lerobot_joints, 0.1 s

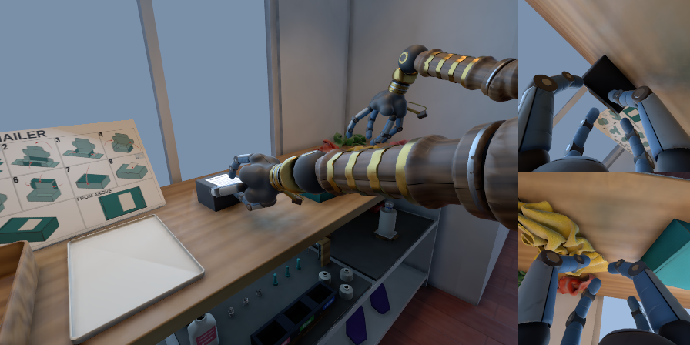R joints -86 7 106 109 2 -83 -80, 622 -352 136, 42 -1 -91, 48 85 21, 115, tips 0 -48 179, 24 -1 181, 0 87 179, -19 0 179. L joints -16 -15 4 89 -78 -20 86, 657 224 79, 94 14 -31, -30 -5 -95, 32, tips 0 26 179, 63 0 179, 0 -26 179, -63 0 179. Torso joints 629. Base. Camera 86 498 305, 81 -50 -30, -54 -84 -6
{"right_j1.pos": -86.1, "right_j2.pos": 7.0, "right_j3.pos": 106.2, "right_j4.pos": 108.9, "right_j5.pos": 1.8, "right_j6.pos": -83.3, "right_j7.pos": -79.9, "right_grip.pos": 59, "right_thumb_x.pos": 0.0, "right_thumb_y.pos": -47.6, "right_thumb_z.pos": 178.6, "right_index_x.pos": 24.2, "right_index_y.pos": -0.8, "right_index_z.pos": 180.8, "right_middle_x.pos": -0.2, "right_middle_y.pos": 87.2, "right_middle_z.pos": 178.5, "right_ring_x.pos": -19.5, "right_ring_y.pos": -0.5, "right_ring_z.pos": 178.7, "left_j1.pos": -16.2, "left_j2.pos": -14.5, "left_j3.pos": 4.2, "left_j4.pos": 89.2, "left_j5.pos": -78.4, "left_j6.pos": -19.8, "left_j7.pos": 85.5, "left_grip.pos": 16, "left_thumb_x.pos": 0.0, "left_thumb_y.pos": 25.6, "left_thumb_z.pos": 179.1, "left_index_x.pos": 63.1, "left_index_y.pos": 0.0, "left_index_z.pos": 179.2, "left_middle_x.pos": 0.0, "left_middle_y.pos": -25.8, "left_middle_z.pos": 178.7, "left_ring_x.pos": -63.3, "left_ring_y.pos": -0.3, "left_ring_z.pos": 179.0, "t1.pos": 628.8, "forward.pos": 0.0, "left.pos": 0.0, "turn_left.pos": 0.0}

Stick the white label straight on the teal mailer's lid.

{"right_j1.pos": -86.1, "right_j2.pos": 6.9, "right_j3.pos": 106.1, "right_j4.pos": 108.8, "right_j5.pos": 1.8, "right_j6.pos": -83.3, "right_j7.pos": -79.8, "right_grip.pos": 59, "right_thumb_x.pos": 0.0, "right_thumb_y.pos": -47.0, "right_thumb_z.pos": 178.6, "right_index_x.pos": 24.5, "right_index_y.pos": -0.9, "right_index_z.pos": 181.0, "right_middle_x.pos": 0.0, "right_middle_y.pos": 87.9, "right_middle_z.pos": 178.7, "right_ring_x.pos": -19.3, "right_ring_y.pos": -0.4, "right_ring_z.pos": 178.6, "left_j1.pos": -16.3, "left_j2.pos": -14.5, "left_j3.pos": 4.2, "left_j4.pos": 89.2, "left_j5.pos": -78.1, "left_j6.pos": -19.8, "left_j7.pos": 85.2, "left_grip.pos": 15, "left_thumb_x.pos": 0.0, "left_thumb_y.pos": 22.1, "left_thumb_z.pos": 179.6, "left_index_x.pos": 65.1, "left_index_y.pos": 0.0, "left_index_z.pos": 179.2, "left_middle_x.pos": 0.0, "left_middle_y.pos": -23.4, "left_middle_z.pos": 178.7, "left_ring_x.pos": -64.2, "left_ring_y.pos": -0.3, "left_ring_z.pos": 179.1, "t1.pos": 628.8, "forward.pos": 0.0, "left.pos": 0.0, "turn_left.pos": 0.0}
